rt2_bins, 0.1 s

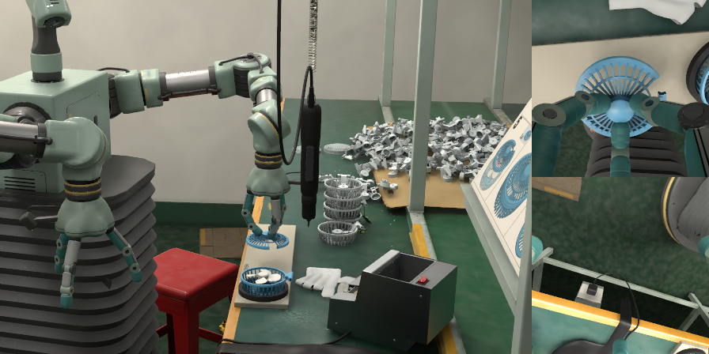R 295 -426 172, 0 0 -100, 0 100 0, 142, tips 0 -82 147, 71 41 147, -71 41 147. L 487 84 93, 0 0 -100, 58 -82 0, 21, tips 0 18 146, 16 -10 146, -17 -10 146. Base. Camera 905 -1697 786, -22 93 -30, 97 23 1

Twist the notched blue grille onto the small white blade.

0 128 128 128 128 128 128 0 128 128 128 128 128 128 128 128 128 130 116 128 127 128 153 243 128 128 128 128 128 128 128 128 128 128 128 128
